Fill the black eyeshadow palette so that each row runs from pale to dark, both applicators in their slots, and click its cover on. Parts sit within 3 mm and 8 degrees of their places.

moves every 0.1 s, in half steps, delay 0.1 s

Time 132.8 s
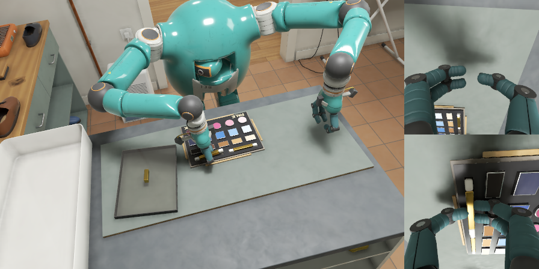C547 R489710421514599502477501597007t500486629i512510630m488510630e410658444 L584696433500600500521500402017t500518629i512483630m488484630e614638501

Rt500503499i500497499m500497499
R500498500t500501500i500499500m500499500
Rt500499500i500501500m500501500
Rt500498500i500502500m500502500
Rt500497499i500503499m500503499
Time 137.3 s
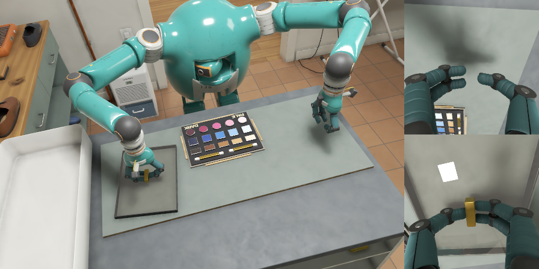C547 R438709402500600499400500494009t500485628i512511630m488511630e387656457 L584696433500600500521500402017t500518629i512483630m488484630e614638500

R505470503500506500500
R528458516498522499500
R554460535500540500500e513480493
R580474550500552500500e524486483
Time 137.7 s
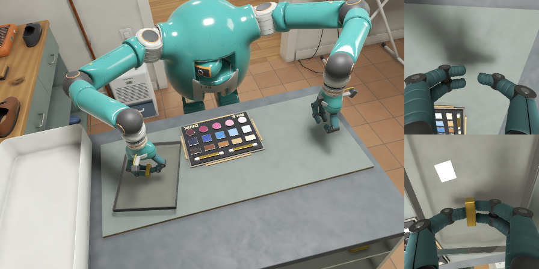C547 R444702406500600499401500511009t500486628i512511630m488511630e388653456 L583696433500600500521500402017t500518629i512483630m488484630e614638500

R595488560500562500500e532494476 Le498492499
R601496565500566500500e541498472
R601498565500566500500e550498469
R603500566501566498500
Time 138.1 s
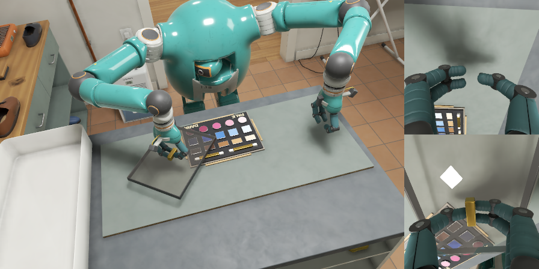C547 R465701420499600498416500555009t500486628i512511630m488511630e397652450 L583696433500600500521500402017t500518629i512483630m488484630e614637501

R604498565501568498500
R602500564501568498500m500491495
R600498565500566500500
R587502558500560500500
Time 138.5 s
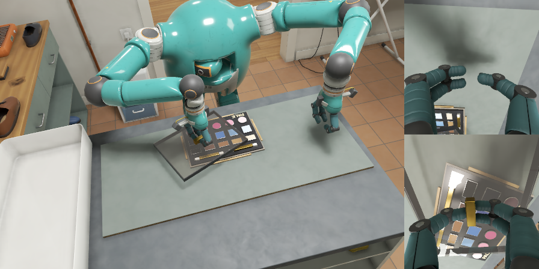C547 R487701434500600498453501588009t500486628i512511630m488511630e414652443 L583696433500600500521500402017t500518629i512483630m488484630e614637501

R571506545501552498500
R548510529501534498500
R524512515501518498500
R508508506
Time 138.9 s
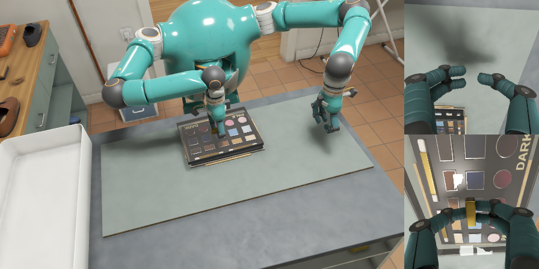C547 R498703441500600498478501598009t500486628i512511630m488511630e424653441 L584696433500600500521500402017t500518629i512483630m488484630e614637501

hold
R500500500500500500500
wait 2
R503498504
R504498506
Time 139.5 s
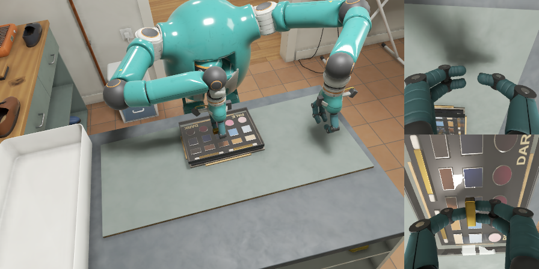C547 R499704442500600499479501598009t500486628i512511630m488511630e424654441 L583696433500600500521500402017t500518629i512483630m488484630e614637501

R504498506500498500500
hold
hold
hold
R500504500e500496500
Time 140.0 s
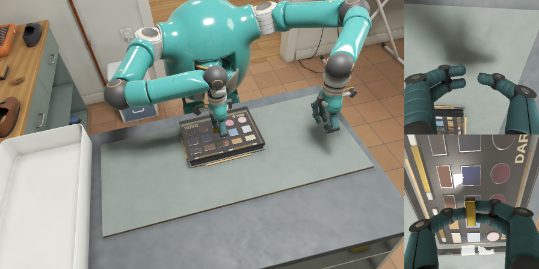C547 R499704443500600499478501597009t500486628i512511630m488511630e425654440 L583696433500600500521500402017t500518629i512483630m488484630e614637501

R500510500e500498500
R500510500 L500500500
R500508500
R500508500
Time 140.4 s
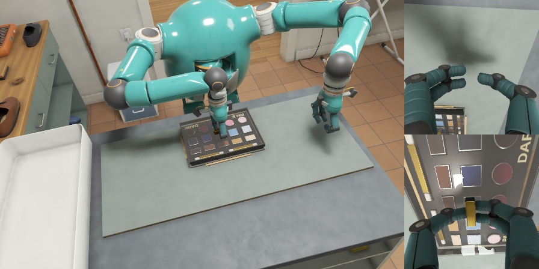C547 R499706443500600499478501598009t500486628i512511630m488511630e425654440 L583696433500600500521500402017t500518629i512483630m488484630e614637501

R500508500
Rt500511494m500490494
R500502500
hold
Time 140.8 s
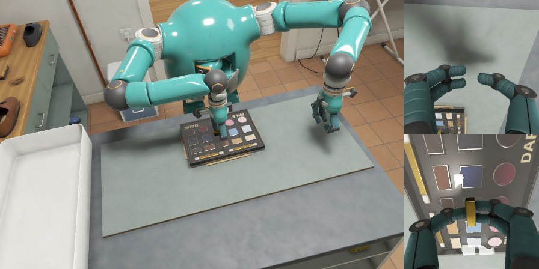C547 R499708443500600499478501598009t500486629i512511630m488511630e425655440 L583696433500600500521500402017t500518629i512483630m488484630e614637501

R500500500
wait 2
R500506500
R500512500
R499516502
R499520502
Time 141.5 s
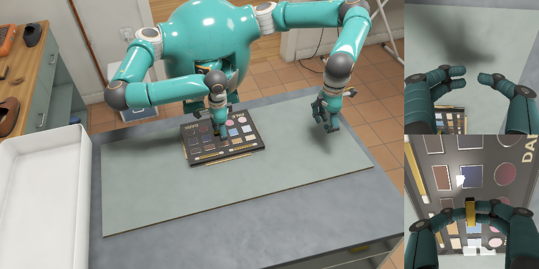C547 R499708443501600498478502597009t500486628i512511629m488511629e424655440 L583696433500600500521500402017t500518629i512483630m488484630e614637501

R500524500
R500528500m500491496
R499532502
R499534502
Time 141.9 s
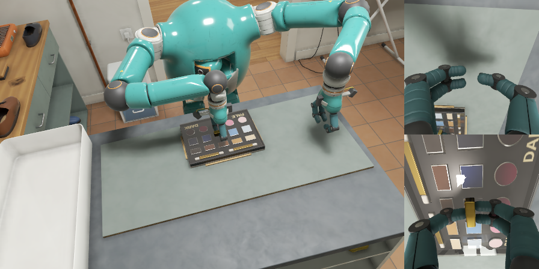C547 R499709443501600498478502598009t500485627i512511628m488511628e424655440 L583696433500600500521500402017t500518629i512483630m488484630e614637501

R499534502
R500536500
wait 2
R499528502
R499520502
R500510500
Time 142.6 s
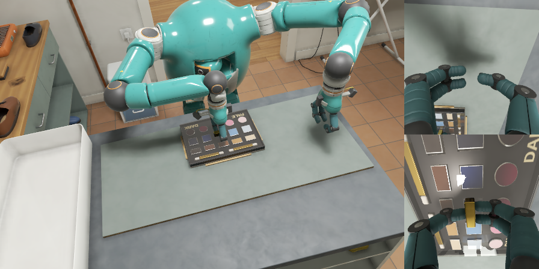C547 R499709443501600498478502598009t500485627i512511628m488511628e424655440 L583696433500600500521500402017t500518629i512483630m488484630e614637501

R500502500
R500498500
R499494502
R499492502
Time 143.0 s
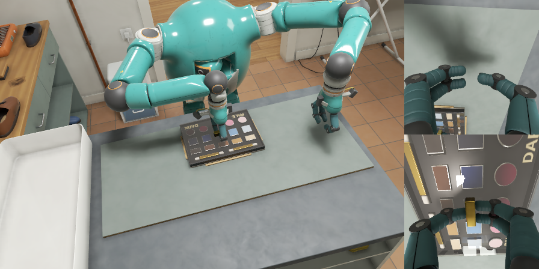C547 R499708443500600499478501598009t500486629i512511630m488511630e424655440 L584696433500600500521500402017t500518629i512483630m488484630e614637501

R500490500
hold
Rt500513492i500488494m500489494
R502494501
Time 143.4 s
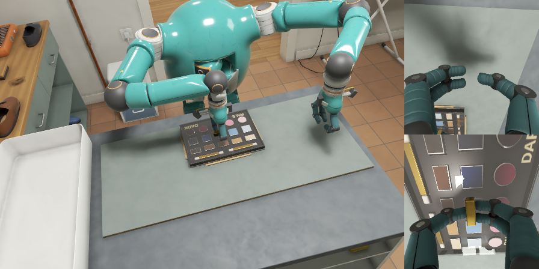C547 R499707443500600499478501598008t500486630i512511631m488511631e424655440 L583696433500600500521500402017t500518629i512483630m488484630e614637501

hold
hold
R499500502t500511493i500490494m500490494
R499506502t500505497i500496498m500496498
Rt500499500i500501500m500501500
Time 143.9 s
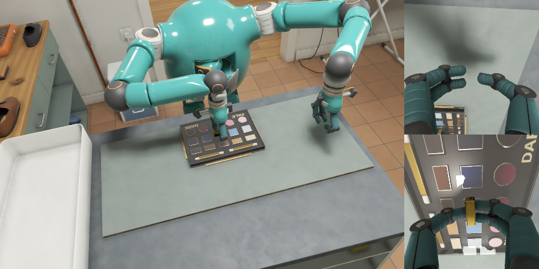C547 R499708443500600498478502598009t500485630i512511631m488511631e424655440 L583696433500600500521500402017t500518629i512483630m488484630e614637501

Rt500498500i500502500m500502500
Rt500497500i500503500m500503500
Rt500497500i500504500m500504500
R500498500t500490500i500512500m500511500
R500492500t500490500i500513500m500512500
R500480500t500494500i500509500m500508500
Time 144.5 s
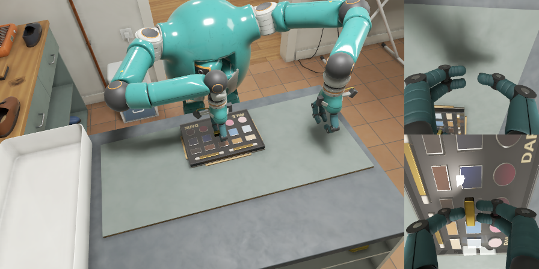C547 R499707443500600499478501597024t500478630i512519631m488519631e425655440 L583696433500600500521500402017t500518629i512483630m488484630e614637501

R496468498t500499500i500502500m500502500
R485452494t500502500
R466446492
R433458486i500499500
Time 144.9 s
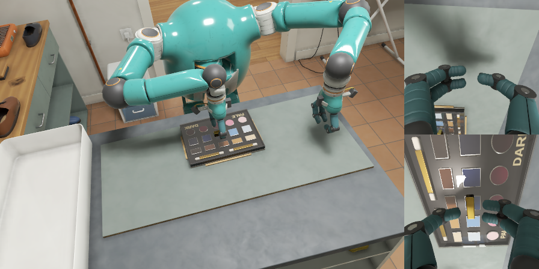C547 R497699442500600498478502597032t500475629i512524631m488523631e421650441 L584696433500600500521500402017t500518629i512483630m488484630e614637501

R406474481
R394490479
R392496478e402488546
R392500478
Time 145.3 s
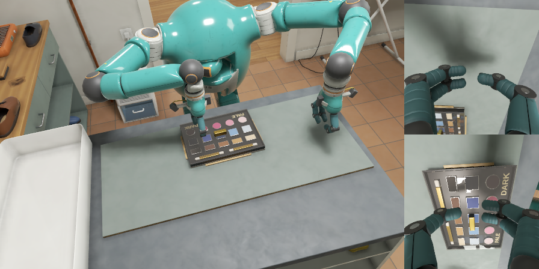C547 R476694438500600499478502597030t500476629i512523631m488523631e400648449 L583696433500600500521500402017t500518629i512483630m488484630e614637501

R398500479
R413502482
R429500484
R449500490
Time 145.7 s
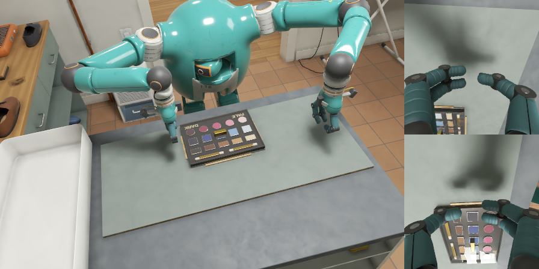C547 R456694434500600499478501597030t500476629i512523631m488523631e385646460 L583696433500600500521500402017t500518629i512483630m488484630e614637501

R470500493500502500500
R486500497
hold
hold
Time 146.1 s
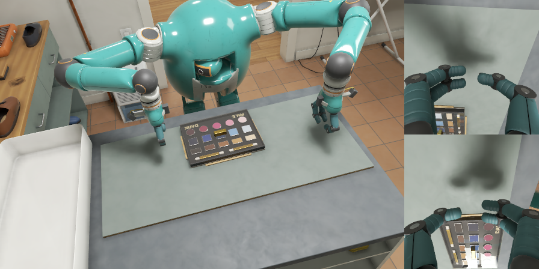C547 R450694432501600499479501598030t500476629i512523631m488523631e382646463 L583696433500600500521500402017t500518629i512483630m488484630e614637501

hold
hold
hold
hold
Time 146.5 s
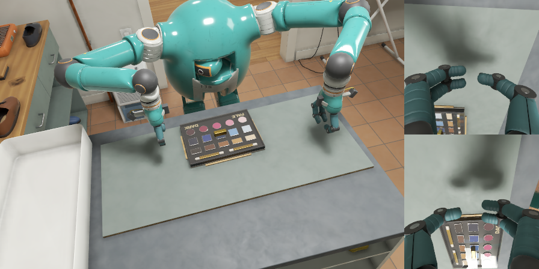C547 R450694432500600499479501598030t500476629i512523631m488523631e382646463 L583696433500600500521500402017t500518629i512483630m488484630e614637501

hold
hold
hold
hold
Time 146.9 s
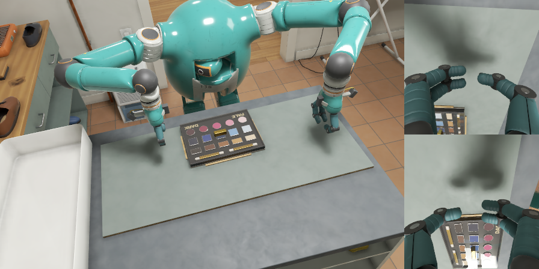C547 R450694432500600499479501598030t500476629i512523631m488523631e382646463 L583696433500600500521500402017t500518629i512483630m488484630e614637501

done
